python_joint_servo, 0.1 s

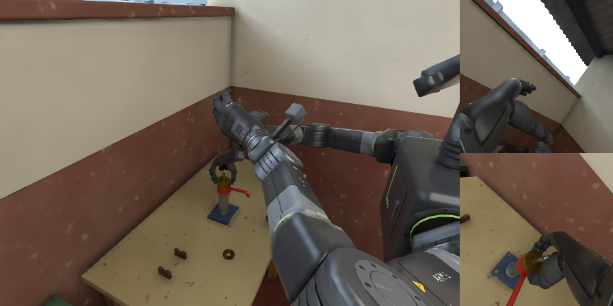R joints 77 30 -70 91 47 -78 52, 589 -104 164, 0 0 -100, 100 8 0, 44, tips 10 15 124, 25 74 125, 6 74 126, -10 41 58, -21 40 53. L joints 132 52 -116 126 -15 -34 -162, 467 34 519, 25 -97 -2, -90 -23 -38, 96, tips 15 12 123, 21 -106 124, 4 -106 125, -13 -107 122, -28 -104 102. Torso joints 293. Base. Camera 246 612 724, 35 -80 -49, -91 -41 2
right.servo_j([1.344, 0.517, -1.226, 1.581, 0.826, -1.369, 0.915])
right.gripper.move(0.044)
right.move_thumb(0.010, 0.015, 0.124)
right.move_index(0.025, 0.074, 0.125)
right.move_middle(0.006, 0.074, 0.126)
right.move_ring(-0.010, 0.041, 0.058)
right.move_little(-0.021, 0.040, 0.053)
left.servo_j([2.306, 0.901, -2.029, 2.201, -0.262, -0.587, -2.825])
left.gripper.move(0.096)
left.move_thumb(0.015, 0.012, 0.123)
left.move_index(0.021, -0.106, 0.124)
left.move_middle(0.004, -0.106, 0.125)
left.move_ring(-0.013, -0.107, 0.122)
left.move_little(-0.028, -0.104, 0.102)
torso.move(0.293)
base.move(0.000, 0.000, 0.000)

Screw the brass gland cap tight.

right.servo_j([1.356, 0.489, -1.244, 1.579, 0.780, -1.442, 1.047])
right.gripper.move(0.029)
right.move_thumb(0.021, 0.034, 0.121)
right.move_index(0.023, 0.064, 0.123)
right.move_middle(0.006, 0.063, 0.122)
right.move_little(-0.021, 0.041, 0.052)
left.servo_j([2.308, 0.902, -2.029, 2.202, -0.261, -0.587, -2.826])
